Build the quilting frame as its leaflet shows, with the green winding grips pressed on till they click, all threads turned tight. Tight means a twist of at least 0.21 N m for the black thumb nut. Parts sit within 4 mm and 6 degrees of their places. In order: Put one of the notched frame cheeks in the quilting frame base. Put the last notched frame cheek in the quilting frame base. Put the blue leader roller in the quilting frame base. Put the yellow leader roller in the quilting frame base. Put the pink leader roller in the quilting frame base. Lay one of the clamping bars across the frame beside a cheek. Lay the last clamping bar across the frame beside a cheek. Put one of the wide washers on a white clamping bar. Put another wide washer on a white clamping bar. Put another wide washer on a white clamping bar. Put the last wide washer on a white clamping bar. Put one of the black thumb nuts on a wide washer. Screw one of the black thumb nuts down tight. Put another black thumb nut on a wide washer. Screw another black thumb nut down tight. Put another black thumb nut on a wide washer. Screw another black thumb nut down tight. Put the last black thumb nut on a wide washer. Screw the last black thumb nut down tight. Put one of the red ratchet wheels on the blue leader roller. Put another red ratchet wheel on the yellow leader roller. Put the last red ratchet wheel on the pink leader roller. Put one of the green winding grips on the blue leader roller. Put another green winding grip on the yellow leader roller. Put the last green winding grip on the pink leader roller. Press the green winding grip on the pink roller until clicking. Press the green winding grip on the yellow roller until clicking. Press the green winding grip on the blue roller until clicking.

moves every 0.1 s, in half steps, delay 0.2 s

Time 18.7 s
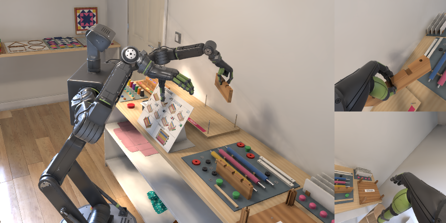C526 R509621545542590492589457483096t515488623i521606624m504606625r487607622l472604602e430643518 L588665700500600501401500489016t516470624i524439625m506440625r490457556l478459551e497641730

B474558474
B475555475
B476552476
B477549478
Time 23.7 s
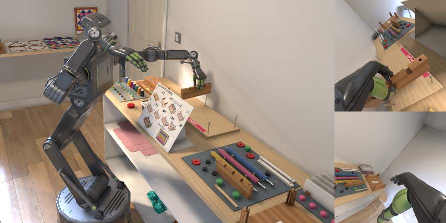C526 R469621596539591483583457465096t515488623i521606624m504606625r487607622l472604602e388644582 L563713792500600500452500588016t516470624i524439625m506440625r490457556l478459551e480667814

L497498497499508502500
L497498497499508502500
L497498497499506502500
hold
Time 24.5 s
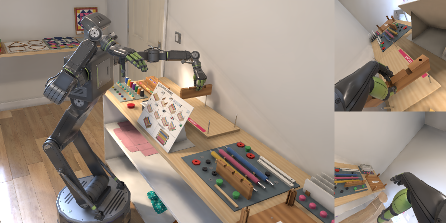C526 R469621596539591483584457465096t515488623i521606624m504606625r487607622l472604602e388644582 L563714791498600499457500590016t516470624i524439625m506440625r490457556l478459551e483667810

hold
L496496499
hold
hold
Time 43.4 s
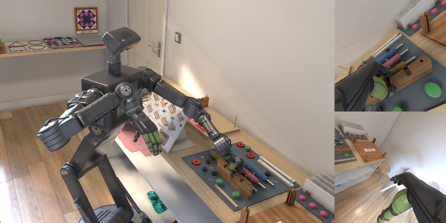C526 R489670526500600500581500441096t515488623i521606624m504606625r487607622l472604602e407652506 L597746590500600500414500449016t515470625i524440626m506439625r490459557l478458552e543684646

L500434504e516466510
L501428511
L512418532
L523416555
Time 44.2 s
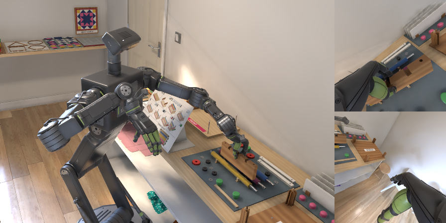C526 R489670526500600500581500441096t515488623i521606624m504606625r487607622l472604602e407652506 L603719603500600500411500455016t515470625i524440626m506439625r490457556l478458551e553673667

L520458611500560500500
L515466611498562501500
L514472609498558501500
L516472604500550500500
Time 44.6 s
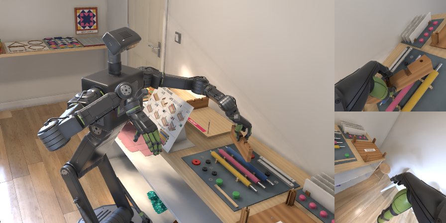C526 R489670527500600500581500441096t515488623i521606624m504606625r487607622l472604602e407652506 L608710626500600500400500493016t515470625i524440626m506439625r490457556l478458551e551668699

L516474581500532500500
L514478555500518500500
L507486528
L500494509
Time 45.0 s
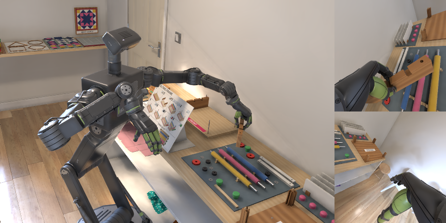C526 R489669527500600500581500441096t515488623i521606624m504606625r487607622l472604602e407652506 L611705646500600499403500524016t515470625i524440626m506439625r490457556l478458551e545665716

hold
hold
hold
Lt502488497m500505498
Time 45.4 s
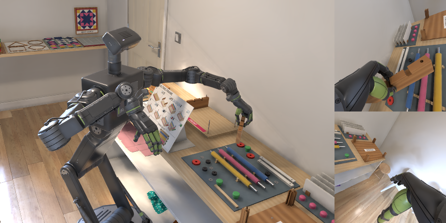C526 R489670527500600500581500441096t515488623i521606624m504606625r487607622l472604602e408652506 L612704648500600500403500526016t515470625i524440626m506439625r490457556l478458551e544665717

hold
L497496499
hold
hold
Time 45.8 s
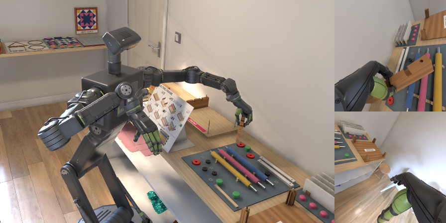C526 R489670527500600500581500441096t515488623i521606624m504606625r487607622l472604602e407652506 L612704648500600500403500525016t515470625i524440626m506439625r490457556l478458551e544665717

hold
B497502500
B487507500
B473515500
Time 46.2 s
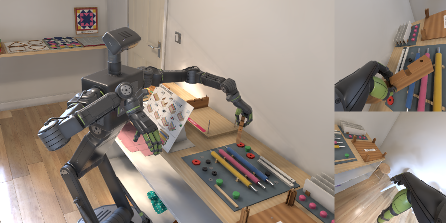C526 R489670527500600500581500441096t515488623i521606624m504606625r487607622l472604602e407652507 L612704648500600500403500525016t515470625i524440626m506439625r490457556l478458551e544665717

B461521500
B454525500
B452526500
B456524500
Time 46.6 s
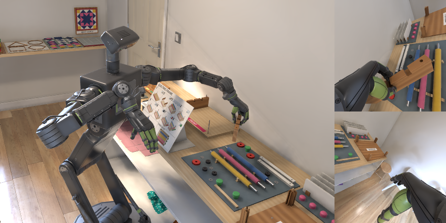C526 R482670539500600500580500441096t515488623i521606624m504606625r487607622l472604602e398652521 L605704659500600500403500526016t515470625i524440626m506439625r490457556l478458551e535665733

B465519500
B478512500
hold
hold
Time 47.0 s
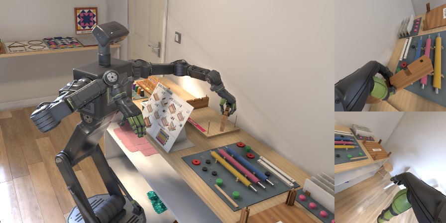C526 R471669558500600499581499441096t515488623i521606624m504606625r487607622l472604602e390652537 L594704679500600499403500525016t515470625i524440626m506439625r490457556l478458551e527665747

hold
hold
hold
hold
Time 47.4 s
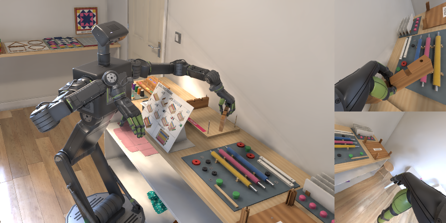C526 R472670556500600500580500441096t515488623i521606624m504606625r487607622l472604602e390652537 L595704677500600500403500526016t515470625i524440626m506439625r490457556l478458551e527665747

hold
hold
hold
L498498496
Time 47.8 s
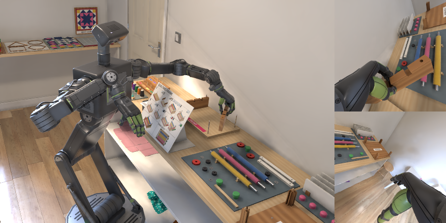C526 R471669558500600499581499441096t515488623i521606624m504606625r487607622l472604602e390652537 L594704679500600500403500525016t515470625i524440626m506439625r490457556l478458551e527665747

L498496505500502500500
L503498523500512500500t503488497m500506497
L509502545500524500500
L516512568500540500500
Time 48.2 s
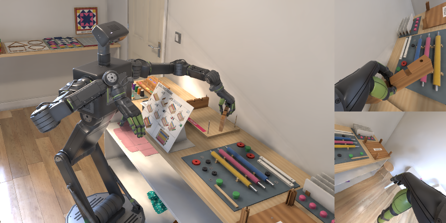C526 R471670557500600500581500441096t515488623i521606624m504606625r487607622l472604602e390652537 L595704679500600500404500527016t515470625i524440626m506439625r490457556l478458551e526665749

L523516585498550501500
R498498501 L525514595497554499500
L527508598499556498500
L527506594501554497500
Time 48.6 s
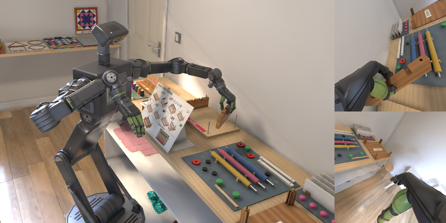C526 R471669557500600500581500441096t515488623i521606624m504606625r487607622l472604602e390652537 L599708694499600500417499555016t516470625i524440626m507440625r490457556l478458551e521665757

L522506583499552498500
L514514558499542498500
L507520532501528497500t500488496i498508497m500504498
L499514512502514499500
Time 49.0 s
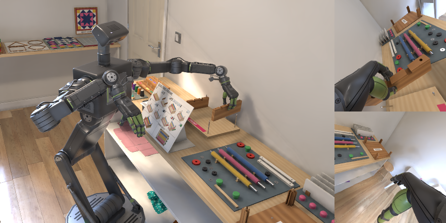C526 R471669558500600500581500441096t515488623i521606624m504606625r487607622l472604602e390652537 L604710712500600500440500580016t516470625i524440626m507440625r490457556l478458551e521666756

hold
L496494500
hold
hold
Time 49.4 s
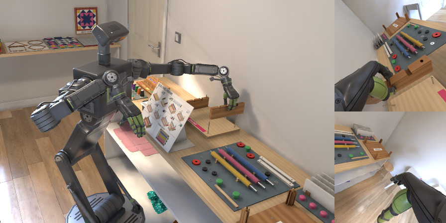C526 R471670557500600500581500441096t515488623i521606624m504606625r487607622l472604602e390652537 L605713716500600500451500587016t515471624i523441625m507440624r490457556l478458551e523668753

hold
hold
hold
hold
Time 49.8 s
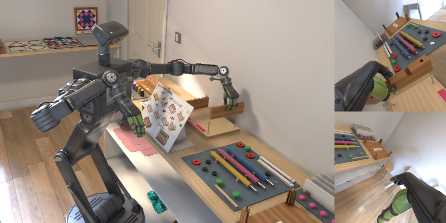C526 R471669557500600500581500441096t515488623i521606624m504606625r487607622l472604602e390652537 L605713717500600500451500587016t515471624i523441625m507440624r490457556l478458551e523668753

hold
Li499506498
L495498503
L488504513
L485510519502498499500
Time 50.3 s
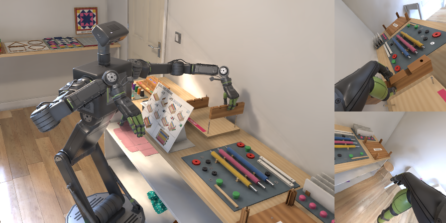C526 R471669557500600500581500441096t515488623i521606624m504606625r487607622l472604602e390652537 L605713717500600500451500587016t515471624i523440625m507440624r490457556l478458551e523668753

L482514518
L484510513502498499500
L492502506
hold
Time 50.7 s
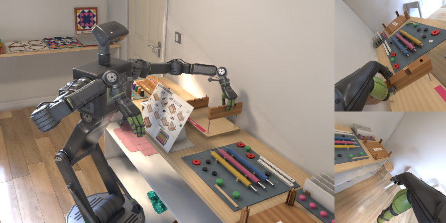C526 R471669558500600500581500441096t515488623i521606624m504606625r487607622l472604602e390652537 L602717720500600501450499587016t515470624i523440625m507440624r490457556l478458551e520668758

hold
hold
hold
hold
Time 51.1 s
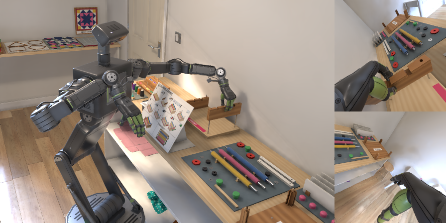C526 R471670557500600500581500441096t515488623i521606624m504606625r487607622l472604602e390652537 L602717721501600501450499587016t515470624i523440625m507440624r490457556l478458551e520668758

hold
hold
L496496497
L496500497
L495502498499500498500
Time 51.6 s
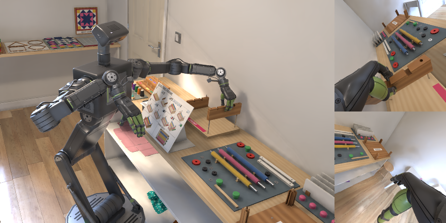C526 R471669557500600500581500441096t515488623i521606624m504606625r487607622l472604602e390652537 L602717721501600501450499586016t515470624i523440625m507440624r490457556l478458551e520668758

L496502500
L496502500
L497504499
L497504499
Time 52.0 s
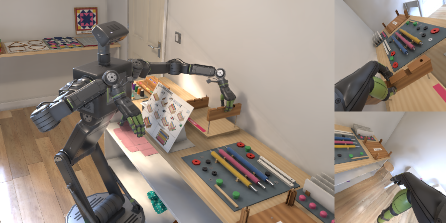C526 R471669558500600500581500441096t515488623i521606624m504606625r487607622l472604602e390652537 L602718721501600501450500586016t515470624i523440625m507440624r490457556l478458551e519668758

L497504499
L497502499
hold
hold
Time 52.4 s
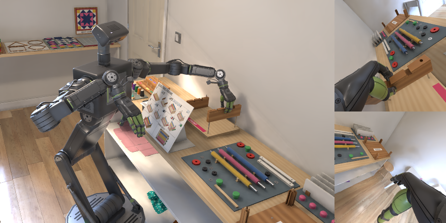C526 R471669557500600500581500441096t515488623i521606624m504606625r487607622l472604602e390652537 L602720721501600501450500587016t515470624i523440625m507440624r490457556l478458551e519669758

L496514500
L496532500
L497542499e503512492
L497542499e503512492
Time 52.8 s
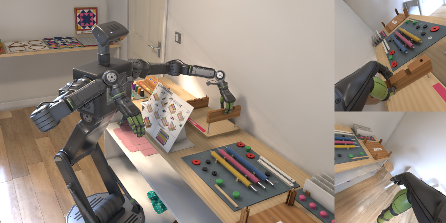C526 R471669557500600500581500441096t515488623i521606624m504606625r487607622l472604602e390652537 L602724721501600501450500587016t515470624i523440625m507440624r490457556l478458551e519670758

L496546500e503516492
L496546500e508516489
L497542499
L497534499
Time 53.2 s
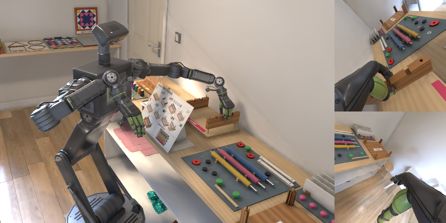C526 R471670557500600500581500441096t515488623i521606624m504606625r487607622l472604602e390652537 L602734721501600501450500587016t515470624i523440625m507440624r490457556l478458551e520672756

L496526497
L496518500
L497506499
hold
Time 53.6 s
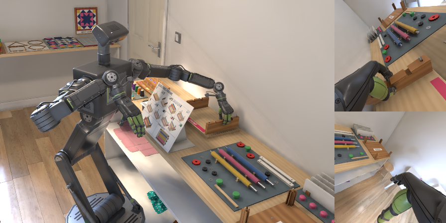C526 R471669557500600500581500441096t515488623i521606624m504606625r487607622l472604602e390652537 L602742721501600501450500587016t515470624i523440625m507440624r490457556l478458551e520676754

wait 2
L498500501t501494499i500503499m500502499
Lt499500500i500500501m500501500
Lt500502500i500498500m500498500
Lt500504500i500496500m500496500
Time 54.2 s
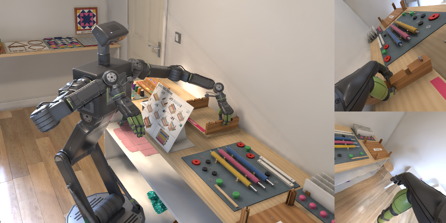C526 R471670557500600500581500441096t515488623i521606624m504606625r487607622l472604602e390652537 L602742721501600501450500587017t515472624i524439626m507439624r490457556l478458551e521676754

Lt500507500i500490499m500491500r500501502l500501501
Lt500506500r500503503l501503503
Lt500502500i500494500m500495501r500502506l501502505
Lr500501504
Lm499499501
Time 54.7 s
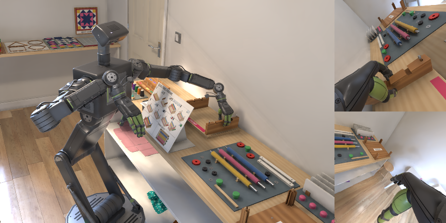C526 R471670557500600500581500441096t515488623i521606624m504606625r487607622l472604602e390652537 L602743721501600501450500587032t515478624i524430625m507431624r490459558l478461553e521677754

Lr500500502l500499503
Lr500500502
Lr500500502l500500503
Lr500500502
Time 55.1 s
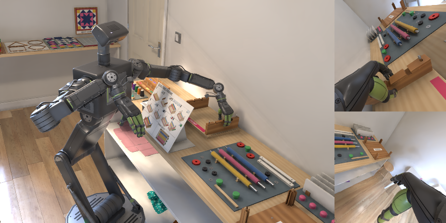C526 R471669557500600500581500441096t515488623i521606624m504606625r487607622l472604602e390652537 L602742721501600501450500587032t515477624i524429625m506430626r490459563l478460557e521676754

L497484499t500503500i500497500m500497500r500500502
L495462498r500500502
L496444500t500502500i500498500
L497436499
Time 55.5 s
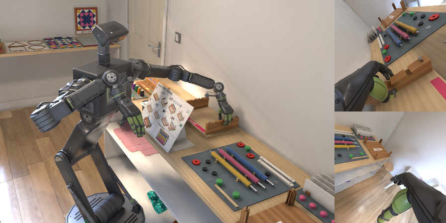C526 R471670557500600500581500441096t515488623i521606624m504606625r487607622l472604602e390652537 L602739720501600501450500587036t515479624i524427626m506428626r490459565l478461559e520675755

L499440498501492502500
L500450500500476504500
L504462500501456506500
L507472501501440506500
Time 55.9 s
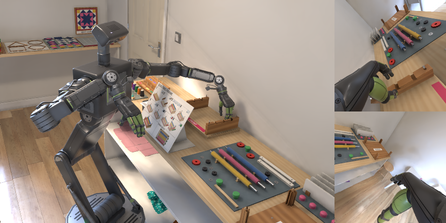C526 R471669557500600500581500441096t515488623i521606624m504606625r487607622l472604602e390652537 L602727720500600501443499582038t515479624i524427626m506427626r490459566l478461559e519670758

L509476500502434508500
L510478502502432508500
L512480501501442506500
L509482500503456505500
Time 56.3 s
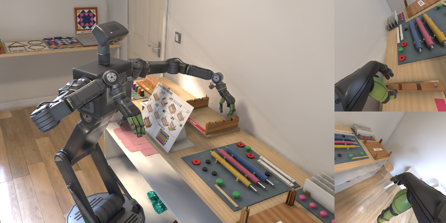C526 R471669557500600500581500441096t515488623i521606624m504606625r487607622l472604602e390652537 L604722721494600501412494548038t515479624i524427626m506427626r490459566l478461559e517667761

L504486500502474504500
L500492500500488500500
hold
hold
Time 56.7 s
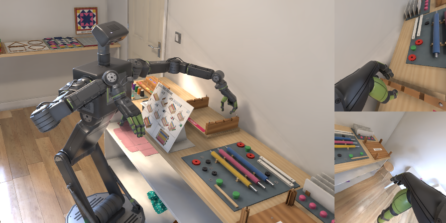C526 R471670557500600500581500441096t515488623i521606624m504606625r487607622l472604602e390652537 L606720721491600500404492527038t515479624i524427626m506427626r490459566l478461559e518666760

hold
B501498500
B506493500
B513485500
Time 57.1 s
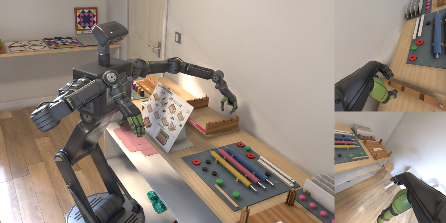C526 R471669557500600500581500441096t515488623i521606624m504606625r487607622l472604602e390652537 L606720721491600499404492527038t515479624i524427626m506427626r490459566l478461559e518666760

B520477501
B526469501
B531463501
B536458500
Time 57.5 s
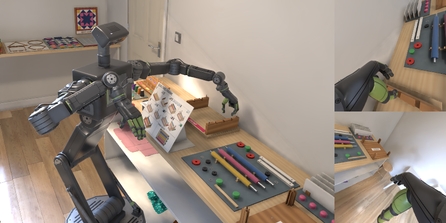C526 R473669546500600499581499441096t515488623i521606624m504606625r487607622l472604602e391652525 L607720710492600499404492527038t515479624i524427626m506427626r490459566l478461559e520666748

B539454500
B541451501
B543449501
B544448501
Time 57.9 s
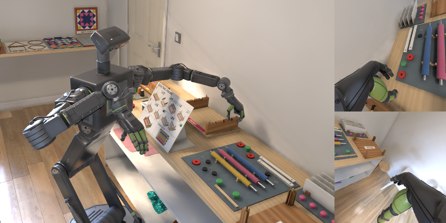C526 R478670520500600500581500441096t515488623i521606624m504606625r487607622l472604602e396652499 L611720684491600499404492527038t515479624i524427626m506427626r490459566l478461559e523666723

B543449501
B542451501
L496496502 B539454501
B535459501
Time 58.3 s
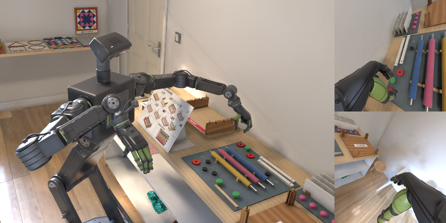C526 R482670491500600500581500441096t515488623i521606624m504606625r487607622l472604602e401652470 L616720655491600500404492526038t515479624i524427626m506427626r490459566l478461559e528666694

B530465500
B524471500
B518477500
B512485501
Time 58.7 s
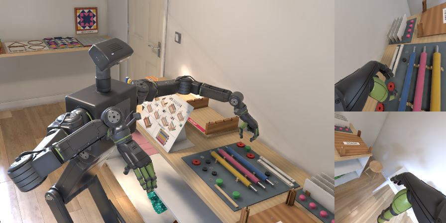C526 R486670470500600500581500441096t515488623i521606624m504606625r487607622l472604602e404652450 L619720635491600500404492526038t515479624i524427626m506427626r490459566l478461559e531666674

B506493500
hold
hold
hold
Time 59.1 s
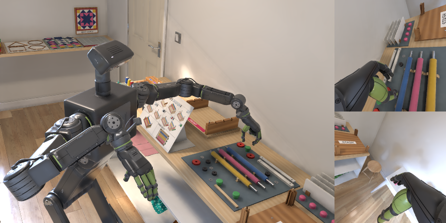C526 R486670465500600500581500441096t515488623i521606624m504606625r487607622l472604602e405652444 L619720630492600500404492526038t515479624i524427626m506427626r490459566l478461559e531666669

hold
hold
hold
hold
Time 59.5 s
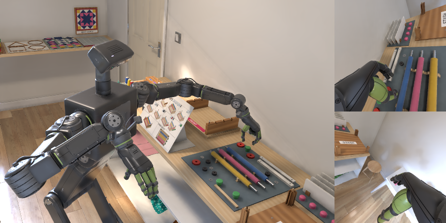C526 R487669466500600500581500441096t515488623i521606624m504606625r487607622l472604602e406652445 L620720631491600499404492526038t515479624i524427626m506427626r490459566l478461559e532666669

hold
hold
L500512500500490500500
L501530497501478502500
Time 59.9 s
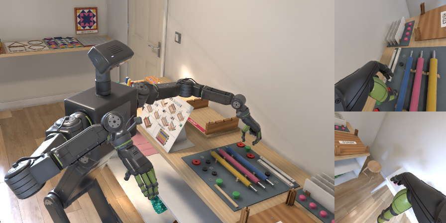C526 R487670466500600500581500441096t515488623i521606624m504606625r487607622l472604602e405652444 L620720630491600499404492526038t515479624i524427626m506427626r490459566l478461559e532666669

L503552496501464506500
L505566497501454506500
L505566497503446505500
L504554500504442507500
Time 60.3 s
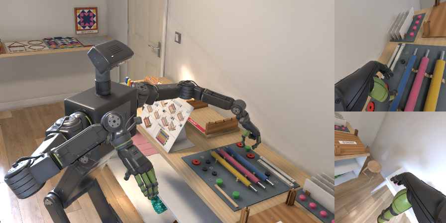C526 R487669466500600500581500441096t515488623i521606624m504606625r487607622l472604602e406652444 L621731630488599497401488502038t515479624i524427626m506427626r490459566l478461559e534670665

L503538501501446506500
L500526500501452506500
L498522501502462504500
L497520499501476502500
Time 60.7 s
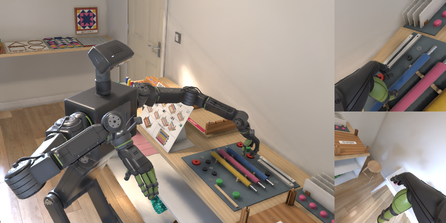C526 R487670466500600500581500441096t515488623i521606624m504606625r487607622l472604602e405652444 L622741630485599493409483463038t515479624i524427626m506427626r490459566l478461559e538674658

L497512499501488502500
L497502499
L498498501
hold
